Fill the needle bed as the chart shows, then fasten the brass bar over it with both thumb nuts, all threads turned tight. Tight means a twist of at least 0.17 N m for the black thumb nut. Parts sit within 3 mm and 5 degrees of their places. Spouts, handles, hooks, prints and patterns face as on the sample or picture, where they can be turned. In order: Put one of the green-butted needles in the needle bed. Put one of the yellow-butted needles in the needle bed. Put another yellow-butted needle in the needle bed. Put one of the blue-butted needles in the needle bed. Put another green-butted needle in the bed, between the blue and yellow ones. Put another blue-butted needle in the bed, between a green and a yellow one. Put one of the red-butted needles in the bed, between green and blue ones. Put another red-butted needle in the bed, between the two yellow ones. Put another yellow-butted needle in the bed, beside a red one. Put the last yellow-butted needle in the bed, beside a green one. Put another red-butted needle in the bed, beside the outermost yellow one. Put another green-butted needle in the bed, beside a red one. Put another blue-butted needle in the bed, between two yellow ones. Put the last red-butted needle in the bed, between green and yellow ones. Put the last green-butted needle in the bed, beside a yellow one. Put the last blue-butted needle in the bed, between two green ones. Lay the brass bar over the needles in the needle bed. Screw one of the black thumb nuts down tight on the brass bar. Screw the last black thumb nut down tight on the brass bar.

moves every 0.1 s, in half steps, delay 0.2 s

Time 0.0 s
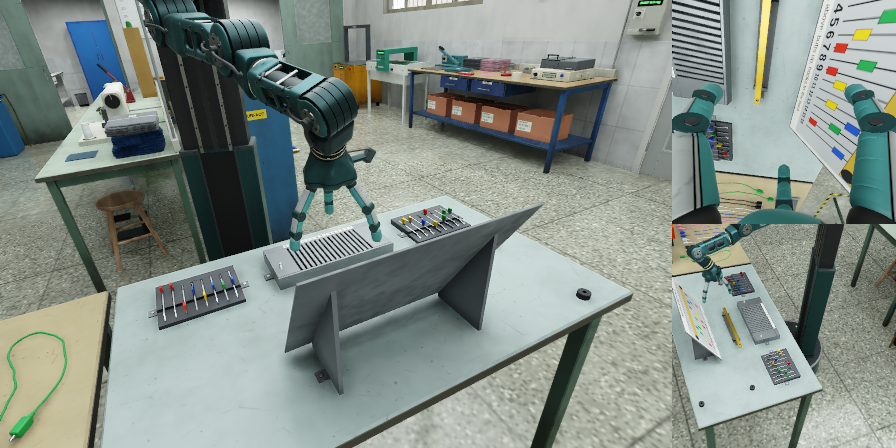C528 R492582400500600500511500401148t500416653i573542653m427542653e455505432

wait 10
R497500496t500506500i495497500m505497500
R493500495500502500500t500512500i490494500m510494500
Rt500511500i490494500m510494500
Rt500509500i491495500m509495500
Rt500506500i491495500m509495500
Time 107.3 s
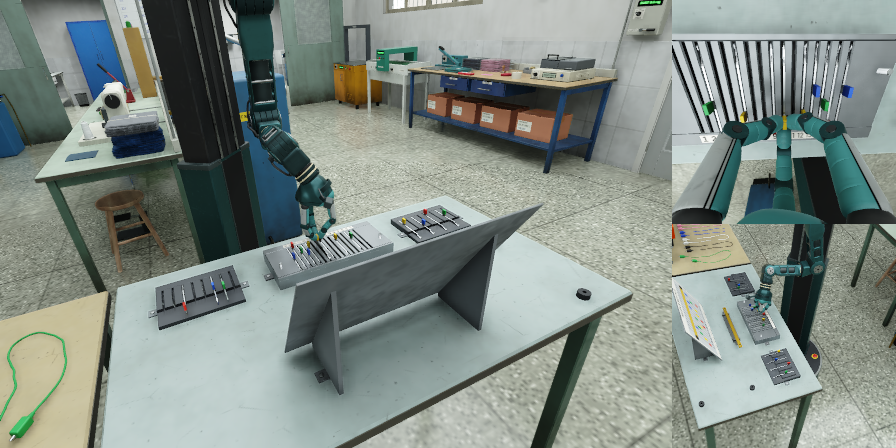C528 R479620462497600493400498509004t500491652i510506652m491505651e442560531

R498510502498500500500i495495497
R500512500i495495497
R500510500i495495497
R500506500i495495497
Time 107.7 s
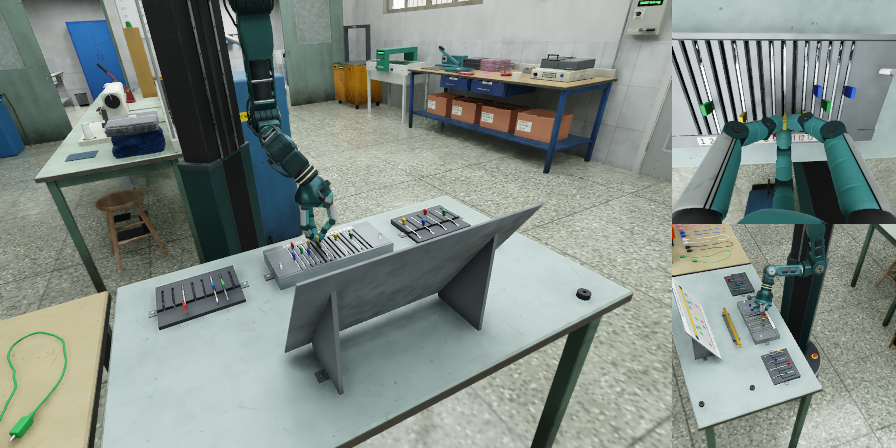C528 R478622463499599490400500509004t500491652i510506651m492505651e442559533

Ri495495497
Ri495495497
R500500500i495495497
Ri496495497
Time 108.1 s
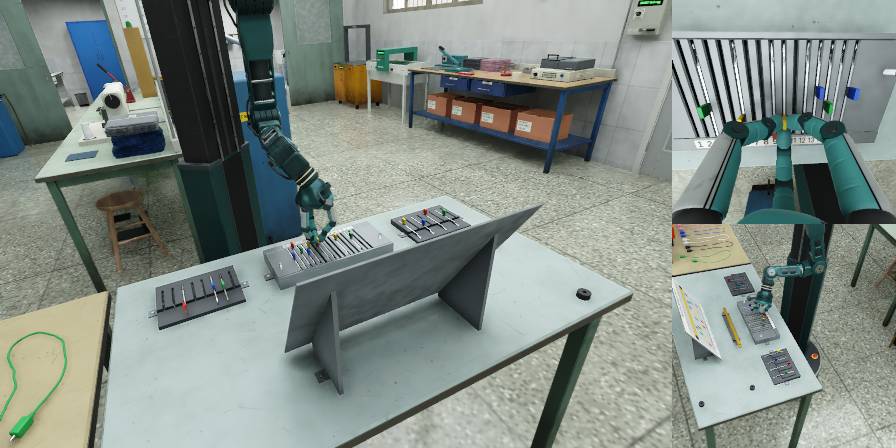C528 R479623463499599490400499509004t500491652i510506652m492505651e441559533

Rt500501499i498498499m501500500
Rt500499500i501500500m499500500
Rt500499500m499501500
Rt500498500i502501500m498501500
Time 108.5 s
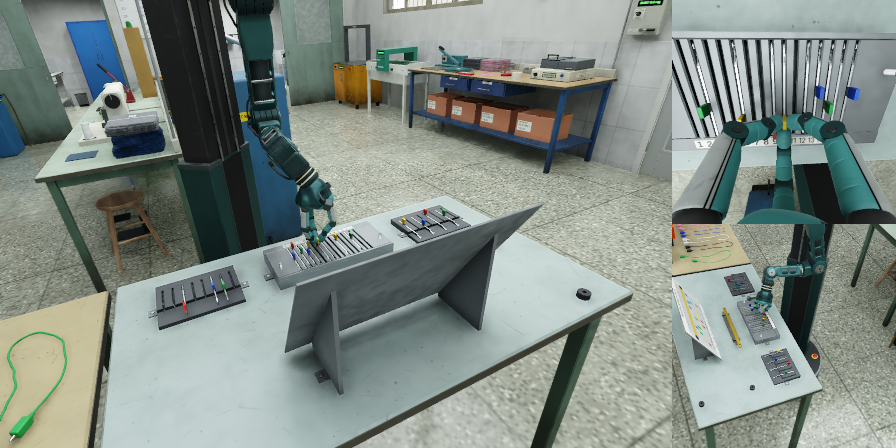C528 R479623463499599490400499509005t500490652i510506652m492505651e441559533

Rt500498500i502501500m497502500
Rt500497500i502501500m498501500
Rt500497500m498501500
Rt500497500m498501501
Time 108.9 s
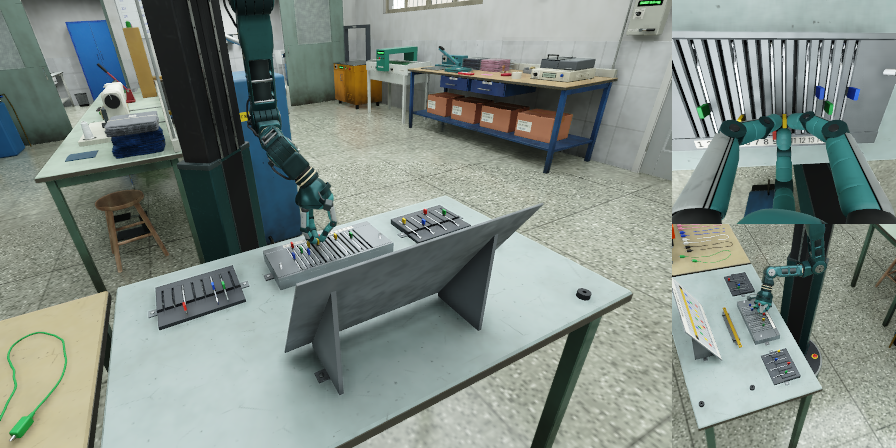C528 R479623463499599490400500509009t500488652i512507652m489506651e441559533

Rm498501501
hold
R500496500
R500490500
R500482500
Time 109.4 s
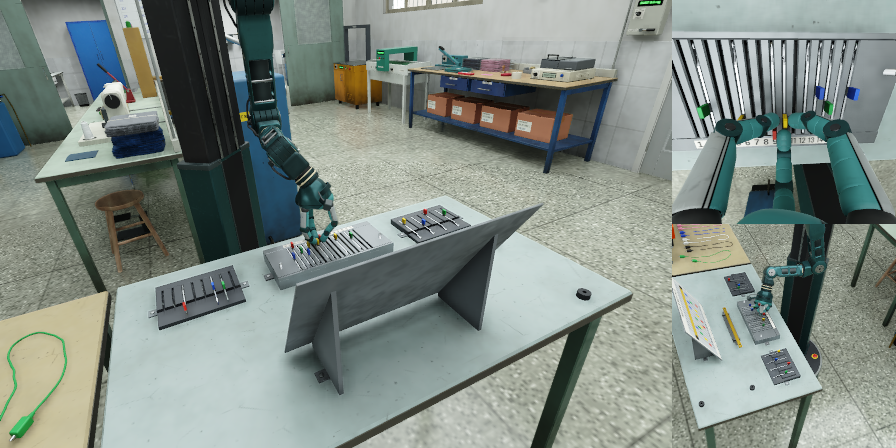C528 R479623463499599490400500509014t500485652i513507652m487507652e441559533

R500474500
R508474488498498498500
R518480476496494499500
R538488473496486499500
